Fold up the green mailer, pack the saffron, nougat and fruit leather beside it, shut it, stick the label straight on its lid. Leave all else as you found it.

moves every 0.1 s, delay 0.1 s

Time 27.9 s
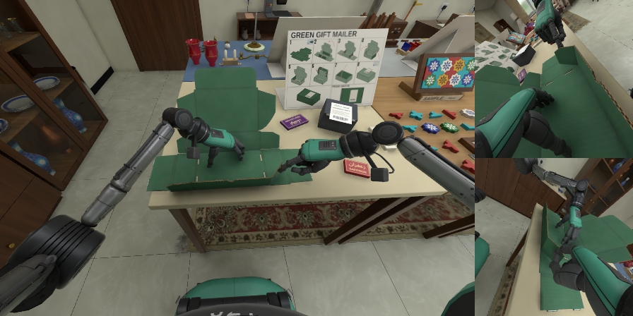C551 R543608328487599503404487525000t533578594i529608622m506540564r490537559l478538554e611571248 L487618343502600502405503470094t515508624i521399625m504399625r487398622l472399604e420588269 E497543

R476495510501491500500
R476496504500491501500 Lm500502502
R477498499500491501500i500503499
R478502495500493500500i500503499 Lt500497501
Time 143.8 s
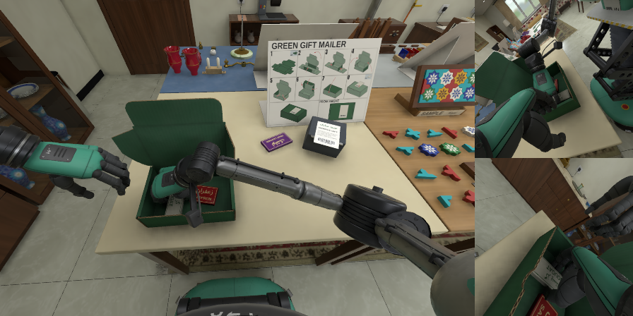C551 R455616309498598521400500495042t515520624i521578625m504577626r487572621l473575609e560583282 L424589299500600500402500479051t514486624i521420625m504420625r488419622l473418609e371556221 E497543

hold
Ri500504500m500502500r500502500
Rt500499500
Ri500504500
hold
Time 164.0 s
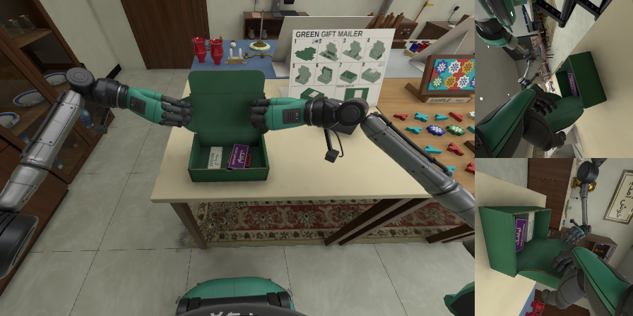C551 R519581354475550583404500471047t515516625i521578626m504577625r487578621l473581609e604574260 L455582360559550564427500568047t515484624i521422625m504422625r488421622l473419609e399575269 E497543

L500500500
hold
Rt500503500i500498500r500497500l500497500 Lr500504500l500504500
Rt501511498i500494499m500497499 Lt500492499i500504500m500502500
Rt500504500i500495500m500496500r500496500l500496500 Lt500499500i500501500r500501500
R500499500500501500500t500507499i500495499m500497500r500497500l500496500 Lt500496500i500505500m500505500r500504500l500504500
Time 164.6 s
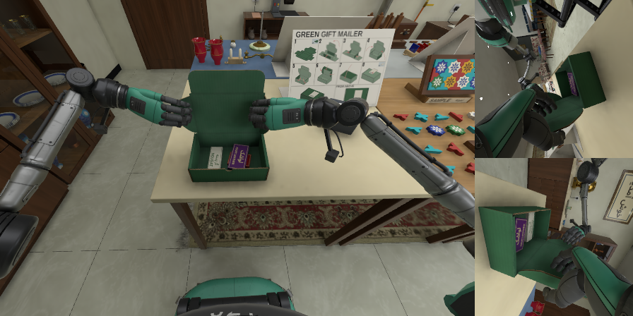C551 R519581354475550583404500471036t516522624i521573625m504574625r487575621l473577609e604574260 L455582360559550564427500568042t515481624i521424625m504424625r488424622l473423609e399575269 E497543

Rt499498500i500499500m500500501r500499500l500499500 Lt500497500i500505500m500505500r500505500l500506500
Rt500501500i500498500m500496500r500496500l500496500 L500499499m500505500r500505500l500506500
Rt500506499i500497500m500498500r500494500l500494500 Lt500496500i500504500m500505500r500505500l500505500
R499500500t500499501i500500501r500499500l500499500 Lt500501500i500504500m500505500r500505500l500505500
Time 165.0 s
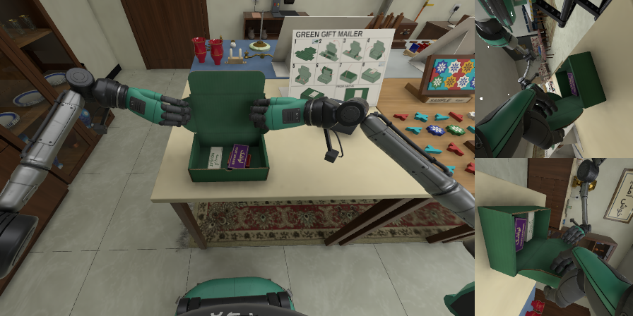C551 R519581354476550583404500472029t515526623i521569625m504572625r487569621l473571609e604574260 L455582359559550564427500568032t516477624i521430625m504431625r488431622l473431609e399575269 E497543

R499500500500501500500t500502501i500496500m500495500r500496500l500496500 Li500508500m500505500r500505500l500504500
Rt500502501i500495500m500495500r500495500l500495500 L500500499i500504500m500505500r500505500l500505500
Rt500505500i500494500m500495500 Li500505500m500505500r500505500l500504500
R500500499t500505500i500495500m500495500r500495500l500495500 L500500499500499500500i500505500m500505500r500505500l500504500
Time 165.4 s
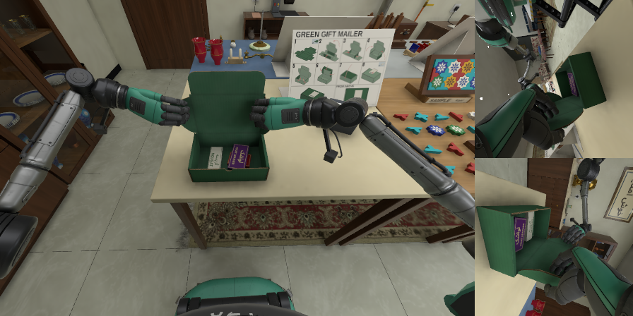C551 R519581354476550583404500473022t515529625i521564626m504566625r487565621l473567609e604574260 L455582359559550564426500568027t515479624i521437625m504438625r488438622l473436609e399575268 E497543

R500500499500501500500t500505500i500495500m500495500r500495500l500495500 Lm500505500r500505500l500504500
Rt500504500i500495500m500495500r500495500l500495500 Li500505500m500505500r500505500l500504500
Rt500505500i500495500m500495500r500495500l500495500 L501499499i500505500m500505500r500500499l500504500
R499499500t500500499i500496500m500495500r500496500l500496500 L501499498500498500500i500505500m500505500l500504500
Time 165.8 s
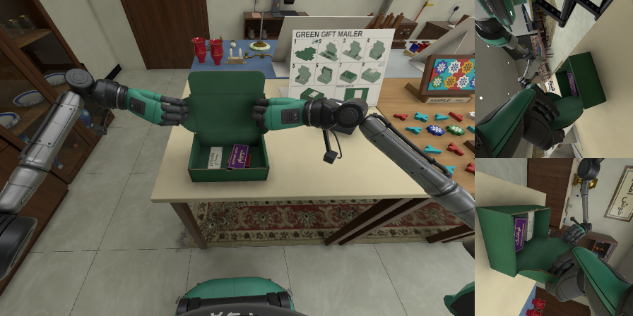C551 R519581354477550584404500474011t515533625i521558626m504560625r487558622l473560609e604574259 L455582359558550564426500567022t515480624i521443625m504444625r488441621l473441609e399575268 E497543

Rt500499500i500494500m500495500r500495500l500495500 L501500497500497500500i500505500m500505500r500499500l500504500
Ri500494500m500495500r500495500l500495500 L501500496500497500500i500505500m500501500l500504500
Ri500494500m500495500r500495500l500495500 L503500494500495500500t500488498i500504498m500502498l500505500
Rm500495500r500496500 L507500489500490500500t502474494i499509495m500505497r500503499
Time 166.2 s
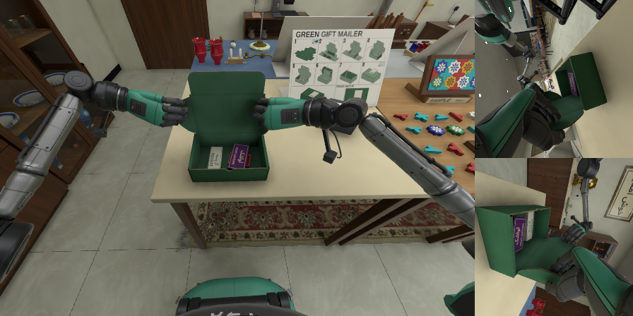C551 R518581354477550584404500474007t515531625i521552626m504554625r487553622l473555609e604574260 L456582357554550567422500563017t515479624i521449625m504446625r488440622l473446609e397577265 E497543

R501500499t501512497i500494498m500498499r500494500l500496500 L511500487500486500500t503465488i499513492m501509495r500505498e487506474
R501500499t502524492i499489495m500496497l500496500 L511500490500485500500t503472490i499511494m501510495l501503499
R499500499500501500500t504533485i498485492m500494496 L509500494500486500500t502476491i499512495m501513494l501504499
R496500499499505500500t504532485i498482491 L508500496500486499500t502476491i500513495r500501500
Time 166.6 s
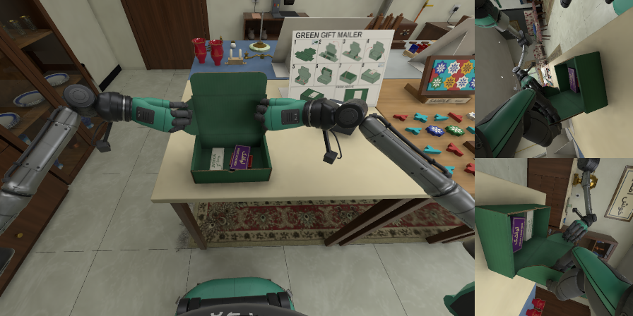C551 R518581354478550584403500475000t516537623i522550625m504550623r487548622l473550609e604574260 L459583354537551578410499543000t515466622i520454622m505450624r488445620l473450609e393579256 E497543

R494500499499508500500t503531485i497480490m501494497r502494497l500499500 L508500496501486499500t503475490i500515494m500512495
R493500498500509500500 L508500496501486500500t503473489i499516493r500501500l501502499
R492500498500510500500i498479489 L508500497500486500500i499517492m499511495
R492500499500509500500r501496498 L509500499500484500500t503471488r500501500l499500500
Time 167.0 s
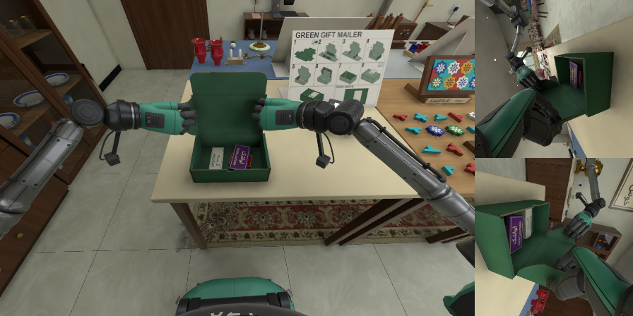C551 R517581354489550586401500488000t516537624i521550625m505549623r488547621l473549609e602577260 L462582352522550583404499526000t516467623i521455624m506453624r488446620l474451608e390580251 E497543

R493500499500508500500 L510501500500483500500
R494500499500507500500 L510501500500483500500
R495500499500506500500 L510500501500483500500
R495500500500506500500 L510500501500483500500
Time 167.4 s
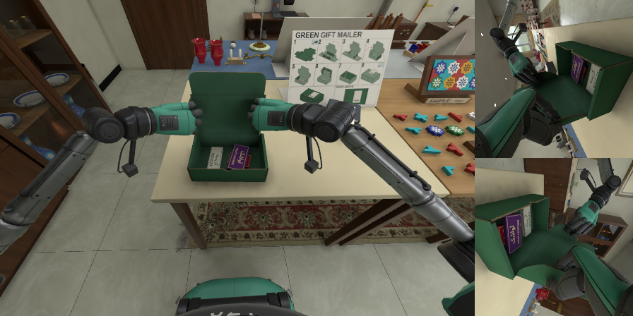C551 R515581354499550586400500499000t516537624i520550625m505549623r488547621l473549609e598581260 L465582352501550586400500502000t516467623i520455624m507454624r488446620l473451608e393583250 E497543

R496500500500505500500 L508500501501486500500
L504499501501492500500i498518491m498509496r500501500
hold
hold
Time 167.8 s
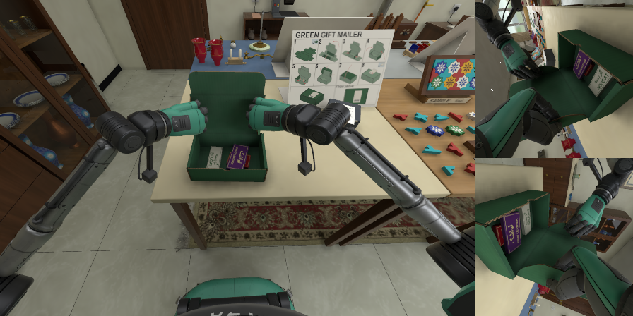C551 R515581354503550586400501503000t516537624i520550625m505549623r488547622l473549609e596583260 L467582352490550586401500489000t516467623i521455624m502454625r488447620l473451608e398587250 E497543

L499500500i498518490m502505496r501501500
R499501497501501501500 L500501498501502500500
R501503492503505500500 L502504492502505500500
R502506486504506500500 L502508486504506500500
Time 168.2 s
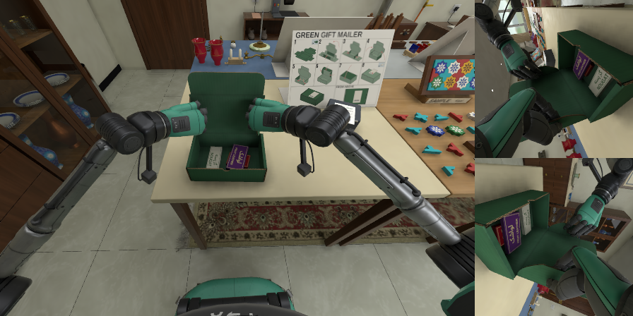C551 R515582352507548588400500507000t515537624i520550625m505549623r488547622l473549609e595584258 L467583350494548588400500494000t516466623i520454624m503454624r488447620l473451608e397587249 E497543

R501509481504503500500 L501512482505503500500
R501513480505500500500 L501516481505502500500
R501517480506498500500 L501520482505503501500t502472488i498520489m501505498r500501500
R502519482505496500500 L500522484505505501500
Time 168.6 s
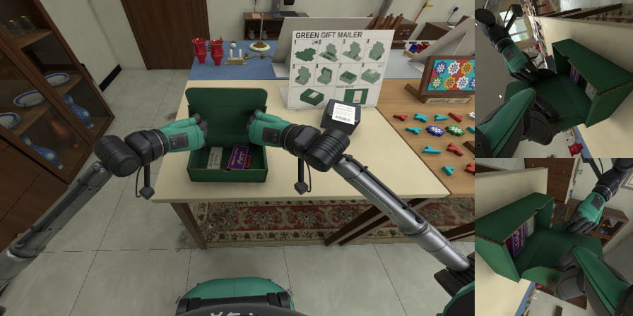C551 R515586345506540591400500507000t514537624i520550625m505549623r488546621l475548609e597587249 L467588344497541591400500497000t515466623i520454624m503454624r488447620l473451608e393586239 E497543

R503518487504493500500r500498499l495502501 L498520487504508500500
R504516492502491500500t506531485l492503502 L497518491502509500500
R504515494501491500500l490504502 L498517494502510500500
R504513496500493500500l488503502 L498515495501508500500
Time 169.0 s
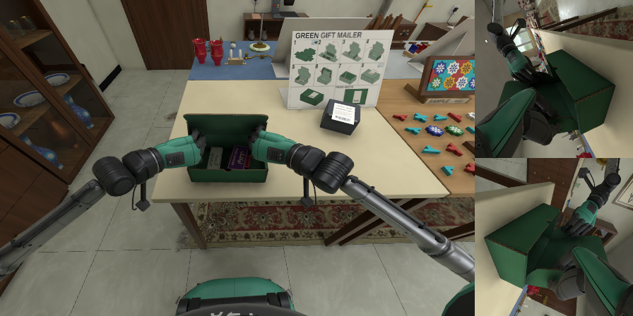C551 R516591341496533594400500495000t513537624i520550625m505549623r488546621l479547608e605581243 L467594340509534594400500509000t514466623i520454624m503455624r488448620l473451608e384578236 E497543

R503509499t508532485l486503502 L497511498t505472488i498521488m501503499r500502499
R502505501497499501500l485503502
Rt509532484l483503501 L500506500
R501504503
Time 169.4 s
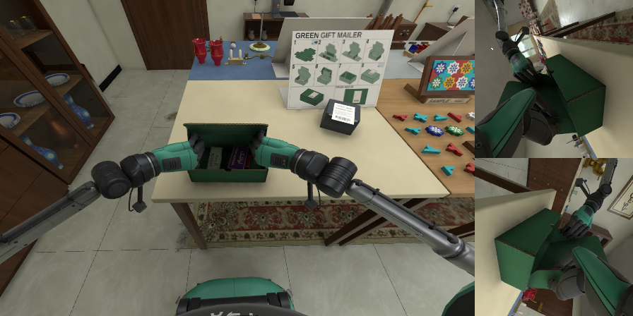C551 R516592340492532595400500491000t513537624i520549625m505549623r488547621l479549608e607579243 L466595340512533594401500512000t513466623i520454624m504454625r488450620l473451608e381574236 E497543

Rt510532484r501496498l481503501
R501503502497500500500t506519493i499489495m500497499r500498499l492501502
Rt500502500i500499500m500499500r500499500l499499500 Lt507473488i498522487m501504497
R501502502497499500500t500499500i501501500m500501500r500501500l500501500
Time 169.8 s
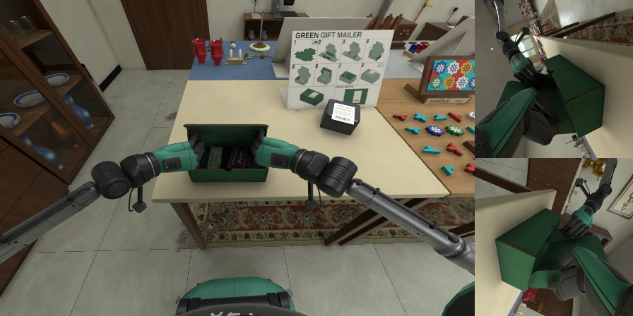C551 R517593340492533594400500491000t512535624i520550625m505549624r487548622l479548608e608578243 L466596339512533594401500512000t514466623i520454624m504454624r488450620l473451608e381574236 E497543

R502501502t500499500i501501500m500502500r500502500
R502500501499499500500t501501499i500500499m500500499r500500499l498501501
R501500499499499500500i500501500m500501500r500500499l499501501
R501499500499499500500t501496499i500506500m500506500r500505500l499505500
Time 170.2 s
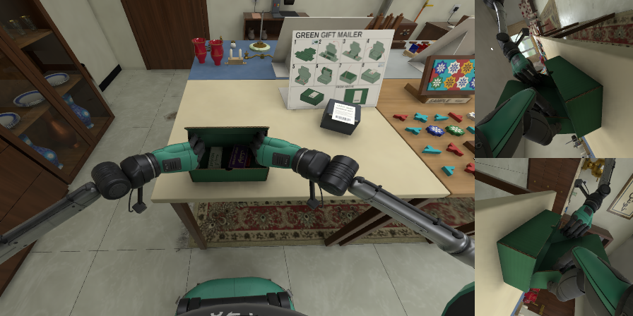C551 R517593340490534593401500489003t513534624i520552625m505551623r487550621l478550608e609576243 L466596339512534593401500512000t514466623i520454624m504453624r488450620l473451608e381574236 E497543

R501499500t502492500i500512500m500511501r500513500l497516501
R501499500500499500500t502495500i500508500m500508501r500507500l497514501
R501499500500498500500t501496501i501509501m499509502r500506500l495516500 Lt506473489i498523486m500504499
R502499493500497500500t501497501i501506501m499507501r500506500l496511500
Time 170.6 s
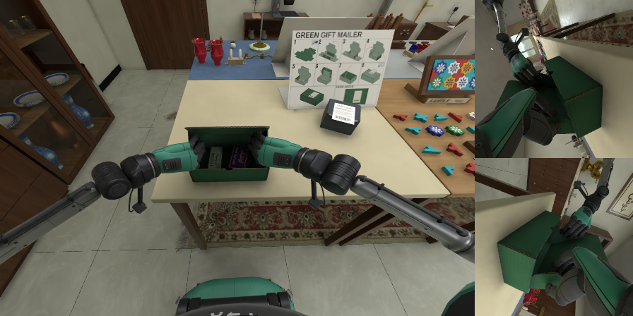C551 R517593340489534593401500488019t514527624i520562625m505561625r487560621l476564609e610574244 L466596339512533593401500513000t514466623i520454624m504453625r488450620l473451608e381574236 E497543

R503500479500494500500t500498500i500506500m500506500l495510500
R503500468499490500500i500503500m500503500r500506500l498504500
R504499465497487500500l500499500
R506499473495489500500t500502500i500499500m500499500r500501500l501495501
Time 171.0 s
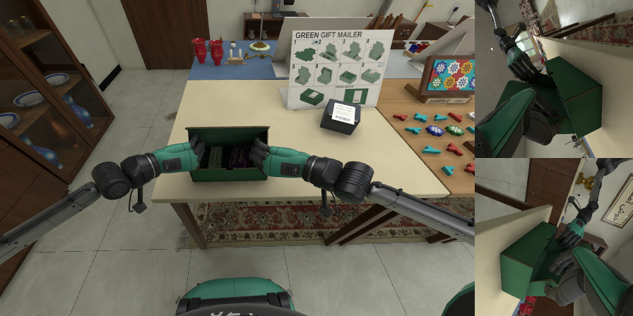C551 R518592326474537589404500472027t515526624i521568626m504567625r487567621l472572609e619559242 L466596339512534593401500513000t514466623i520454624m504453625r488450620l473451608e381574236 E497543

R509498489493495501500 Lt507474489i497524485
R510497500492499501500m500499500
R510496504491500502500i500498500m500499500r500499500l500498500
R512495506490501502500t501502500r500498500l500498500
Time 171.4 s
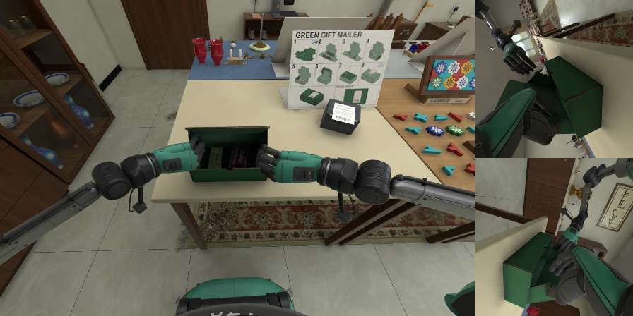C551 R522591325472546584404494471023t515527624i521566625m504566625r487566621l473568610e622545244 L466596339512534593401500513000t515466623i521454624m504453625r488450620l473451608e381574236 E497543

R513495506489501503500t501511497i500494498m500497499
R513494506488500504500t500503500i500497500m500497500r500497500l500497500
R514493506486500504500t500502500i500498500m500499500
R515492507485500504500t500495502i500502501m500501501r500499500
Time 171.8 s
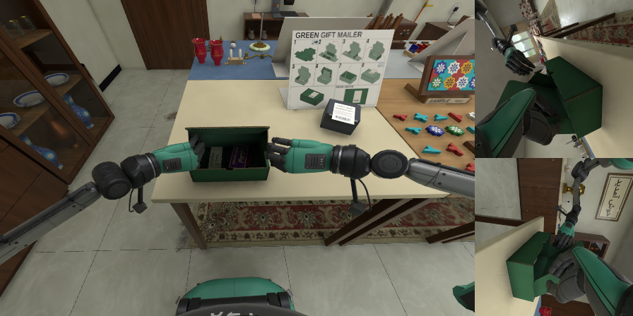C551 R528589327469560574405484474016t515532624i521562625m504564625r487563621l473565610e623541243 L466596339512534593401500513000t515466623i521454624m504454625r488450620l473451608e381574236 E497543

R516492508485501504500t500499500i500501500m500500501r500498500l500498500
R515491507485501504500t501508498i500495499m500497500r500497500l500497500
R509488505485499505500t500503500i500497500
R504486504485497505500t500503499m500498499r500497500l500498500
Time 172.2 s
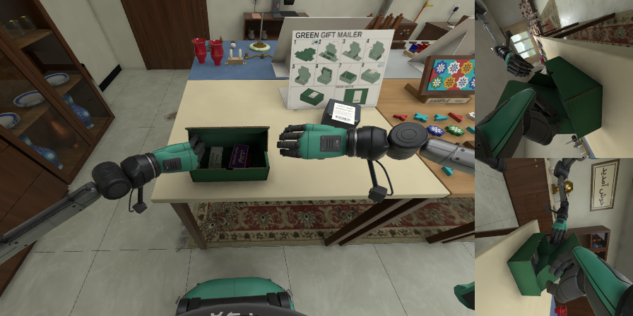C551 R533585329464572559407472478010t516535623i521560625m504561625r487560621l473562610e623540243 L466596339512534593401500513000t515466623i521454624m504453625r488450620l473451608e381574236 E497543

R502485504484497504500t499496501i500501500m500499500r500500501
R502485503484497504500t500499501i500499500m500499500r500498500l500498500 Lt507474489i497525484m501503498
R502485503484497504500t500507499i500495499m500498500
R502485504484497505500t500501500i500498500m500497500r500497500l500498500
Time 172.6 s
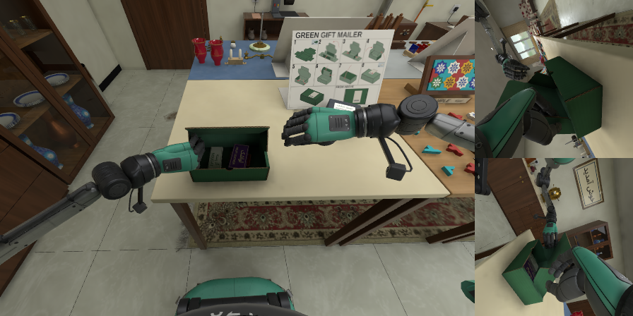C551 R534579329457581539410461482006t515537623i521557625m504560625r487558621l473560610e622543248 L466596339512534593401500513000t515466623i521454624m504453625r488450620l473451608e381574236 E497543

R502485504485497505500t500501500m500499500
R502486503485497504500t501508497i500496499m500498499r500498500l500498500
R502486503484497504500t500500501i500498501m500497501
R502486504484497504500t499500502i500497501m500496501r500495500l500495500
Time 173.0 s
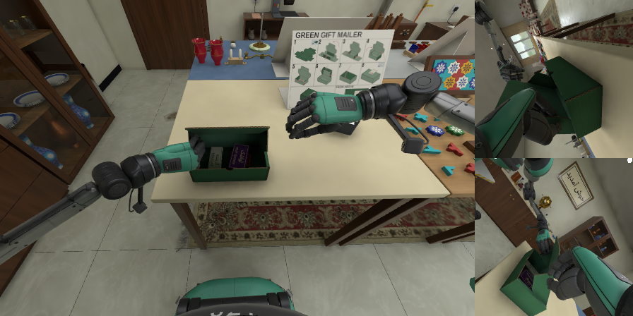C551 R534573330450584520413452487000t516541622i521555625m504557625r487556622l473558610e619547254 L466596339512534593401500513000t515466623i521454624m504453625r488450620l473451608e381574236 E497543

R502486504485497505500t499499502i500497501m500496501r500495500l500495500
R496487505484499504500t500504501i500495500m500495500
R479489507483502502500t501507498i500496499m500497499
R463492510482505500500t502516494i499490496m500495497
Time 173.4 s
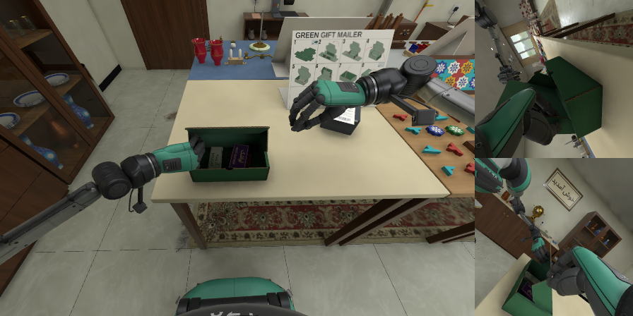C551 R529567331445584497416445501000t515542624i521552626m504551625r487551622l473553610e615550262 L466596339512534593401500512000t515466623i521454624m504453625r488450620l473451608e381574236 E497543

R457493512482507499500t503524489i499486494m500493496
R457493512482508498500t502515494i499490496m500496498e481501528
R457492511482508499500t501505499i499495498m500499500e480498527
R457492511483508499500t500501500i499497499m500500501 Lt508474490i497525485m500503499
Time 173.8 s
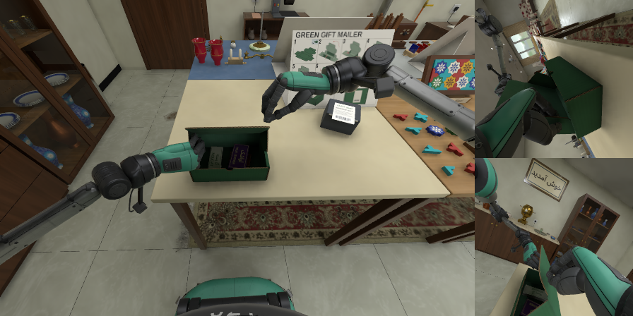C551 R510564336445581479417450525000t514543624i521552626m504550625r487551622l473553610e606552275 L466596339512534593401500512000t515466623i521454624m504453625r488450620l473451608e381575236 E497543

R457493511483508499500i500497499
R462497507485507499500t500502499
R478508493493504500500
R494516482501502500500
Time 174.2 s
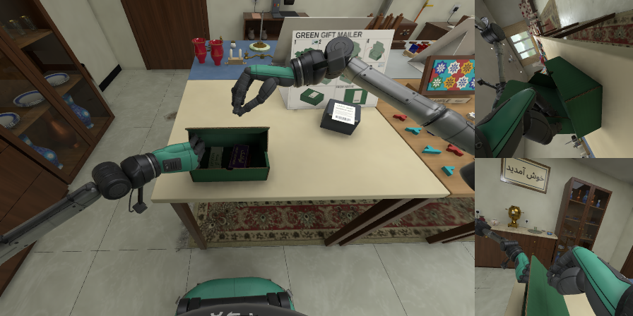C551 R498564336445578470418457538000t514542624i522552626m504550625r487551622l473553610e599552282 L466596339512534593401500513000t515466623i521454624m504453625r488450620l473451608e382575235 E497543

R501511486
R501503495
hold
Rt501503499
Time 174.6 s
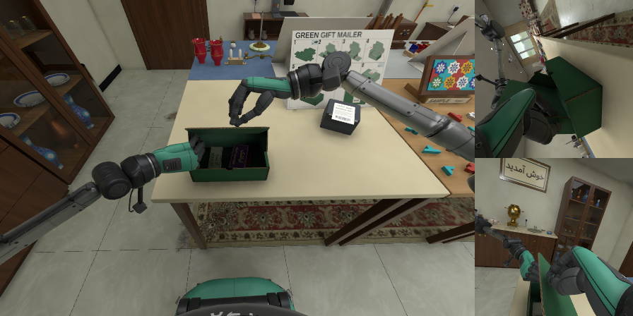C551 R498567333444578472419456538000t514542624i522552626m504550625r487551622l473553610e601553279 L466596339512534593401500513000t515466623i521454624m504453625r488450620l473451608e381574236 E497543

Lt505483494i498517491m500502499
L500502500t501496499i499504498m500501500
L499502500499501500500t500501500i500499500m500499500r500499500l500499500
Lt500501500m500498500r500498500l500498500
L499501499
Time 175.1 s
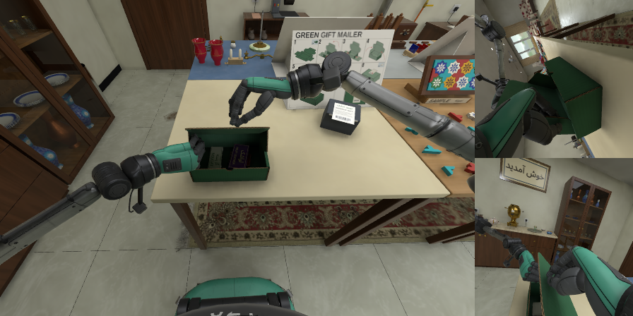C551 R498567333444578472419456538000t515542624i522552626m504550625r487551622l473553610e601553279 L466596339513534593401500513001t515468624i521452625m504452626r488449619l473450608e381573236 E497543

L499500499500501500500t501501500i500500501m500498500r500498500l500498500
L499499499t501505500i500494501m500494500r500495501l499494500
L499499499t500509500i500484501m500487500r500489501l499488501
Lt500503500i500490500m500491500r500495501l499492501
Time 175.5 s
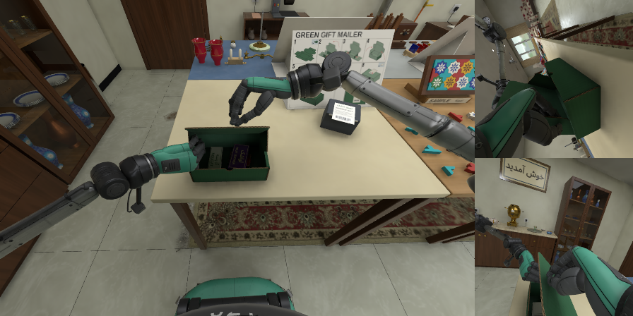C551 R498567333444578472419456538000t515543624i522552626m504550625r487551622l473553610e601553279 L466596338513534593401500514012t515473624i521446627m504445625r488442620l472443609e380572236 E497543

L499499499500501500500t500505500i500489499m500490500r499492501l500491501
L499499494500502500500t500501501i500495500m500495500r499496501
L499500480500505500500t500505501i500493500m500493500r500493501l501492500
L499501470499509500500t500502501e480461496
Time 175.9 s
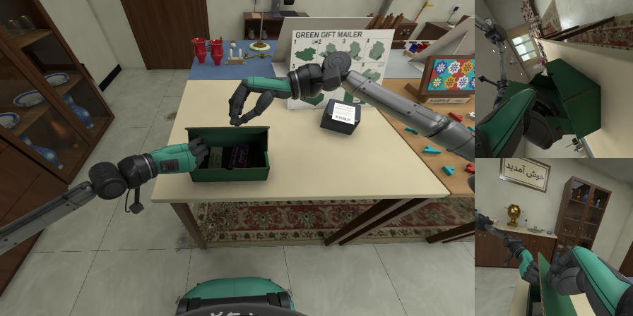C551 R498567333444578472419456538000t515543624i522552626m504550625r487551622l473553610e601553279 L465596334517534592402500518027t515477625i521435626m504435625r487435622l472433609e377567235 E497543

L497499473499509500500t500499500r500497500
L496499481498507500500t500497500
L497499484498506500500t500496500
R500500500 L496499485497506500500t500499500i500498500m500498500r500498500l500498500
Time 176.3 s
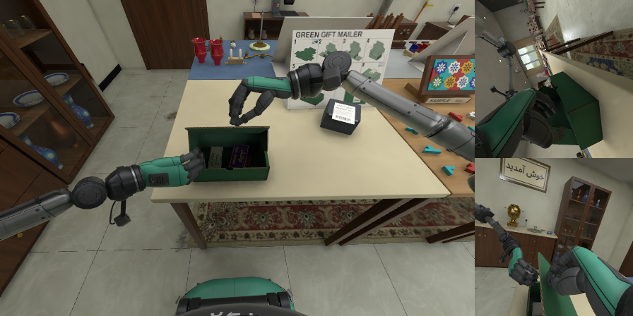C551 R498567333444578472419456538000t515543624i522552626m504550625r487551622l473553610e601553279 L464596325526537589404500528028t515476625i521432625m504432626r487432622l473430609e372556232 E497543

L490496492492505499500t500501500i500497500r500497500l500497500
L483492501486502497500t500501500i500499500r500499500l500499500
L478490506483500496500t500503500i500497500m500497500r500497500l500497500
L477490507483500496500t500501500i500499500m500499500r500499500l500499500
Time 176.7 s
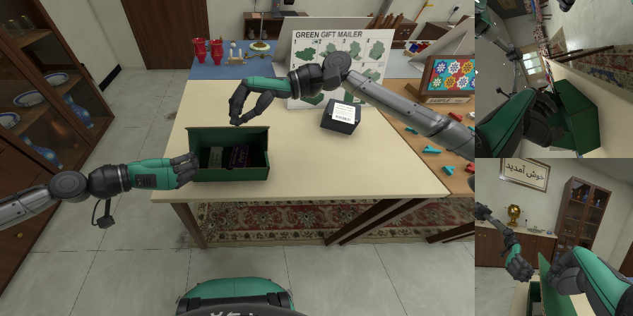C551 R498567333444578472419456538000t515543624i522552626m504550625r487551622l473553610e601553279 L459594324531548582405507532031t515476625i521430626m504430626r487430622l473428609e370551231 E497543

L478491507483500496500t500505500i500495500m500495500r500495500l500495500
R500501499501500500500 L479491508482500496500t500501500i500499500m500499500r500499500l500499500
R500505494505500500500e505498495 L482492518483497497500t500506500i500494500m500494500r500494500l500494500e503507514
R500510489509500500500 L486494530484494499500t500501500i500499500m500499500r500499500l500499500
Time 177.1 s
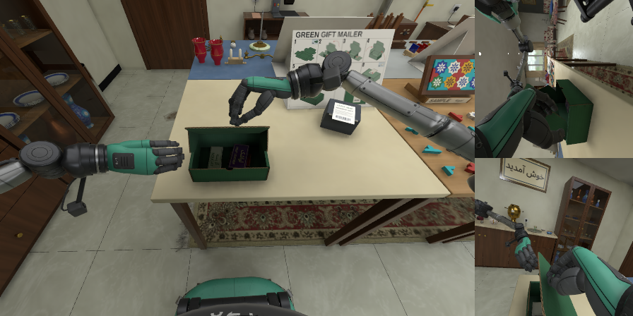C551 R498567333444579473419455537000t515543624i522552626m504550625r487551622l473553610e602553278 L450591327534566567406521528038t515479625i521427626m504426626r487426622l473424609e370550234 E497543

R500512486511500500500 L489495536485492500500t500506500i500494500m500495500r500494500l500495500
R500513485511500500500 L490496536484491500500t500501500i500499500m501500500r500499500l499500500
R500513485511500500500 L490495536484491500500t500506500i500494500m500494500r500494500l500494500
R500513485511500500500t500502499 L489494536485492500500t500501500i500499500m500499500r500499500l500499500
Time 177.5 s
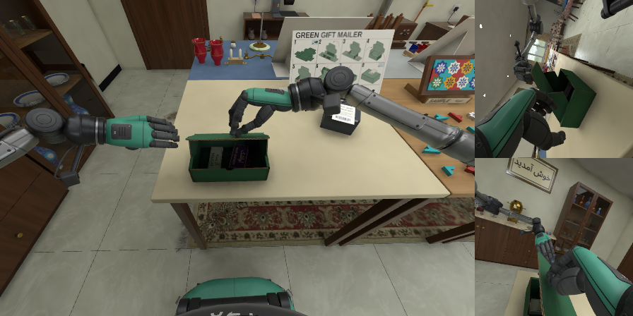C551 R498573327445582488419449529000t515543624i522552626m504550625r487551622l473553610e607554273 L444589343528581551404527509048t515484625i521421626m504422626r487421622l472419610e376559247 E497543

R500512488510500500500 L488495537485492500500t500506500i500495500m500494500r500495500l500494500
R500511491509499500500 L488495537485492500500t500501500i500499500m500499500r500499500l500498500
R500511492508499500500 L489495537485491500500t500506500i500494500m500494500r500494500l500494500
R500511492507500500500 L491495535486491501500t500502500i500498500m500498500r500498500l500499500
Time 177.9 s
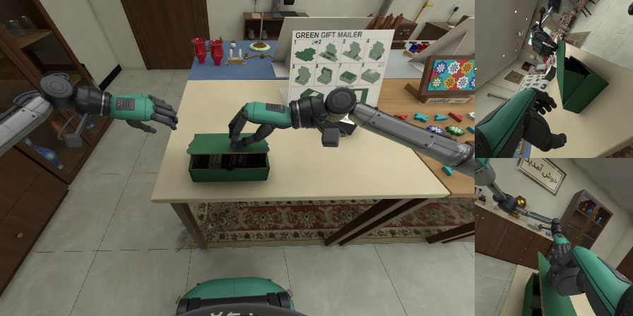C551 R498578323445583499418446521000t514543623i522552626m504550625r487551622l473553610e609556268 L439588358524591534405529491056t515489625i521417626m504417626r487417622l473413609e385561263 E497543

R500511492507500500500t501506498i499495498m500498499 L507497522488490503500t500507500i500494500m500494500r500494500l500496499e514491525
R500510492508500500500t501502499i499497499m500499499 L525500506490488506500t500503500i500498500m500498500r500498500l500498500e506491513
R500511492508500500500 L534502498492487507500t500508500i500493500m500493500r500493500l500494498e504494508
R500511493508500500500 L536501497492488507500t500504500i500497500m500496500r500497500l500497499e507495511
